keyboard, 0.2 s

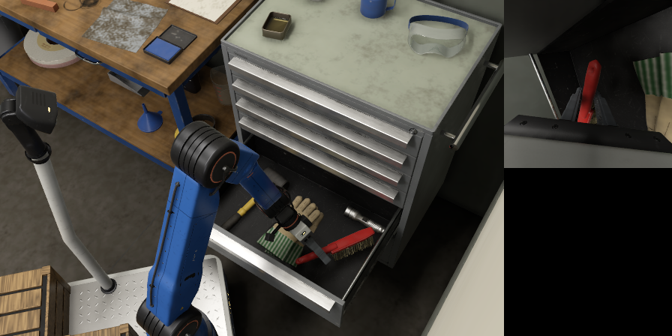R 85 1626 747, 56 74 -37, -35 62 71, 30. Camera 2080, -8 82 56, 100 9 0

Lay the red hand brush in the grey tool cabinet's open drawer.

> f23 x30
